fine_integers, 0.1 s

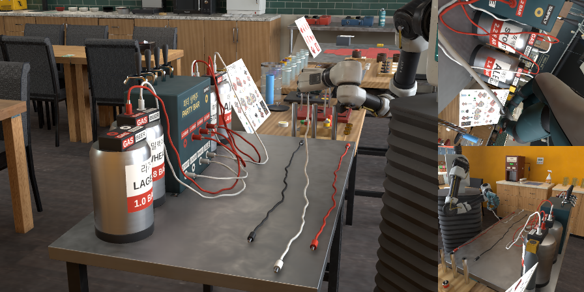R 188 -458 254, -47 -79 -39, 86 -52 0, 3, tips 15 35 124, 16 60 125, 7 45 63, -11 43 56, -22 42 51. Base. Camera 1260 1036 630, -42 -85 -30, -90 45 0
18845,-45825,25397,19566,11016,-12916,254,1509,3470,12408,1609,5981,12496,664,4467,6316,-1056,4282,5625,-2214,4189,5114,0,0,0

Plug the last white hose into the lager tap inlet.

23804,-45598,28806,18618,11906,-12974,0,1696,5187,11803,1852,4231,11818,658,4472,6312,-1075,4304,5594,-2178,4188,5113,-2,-4,1
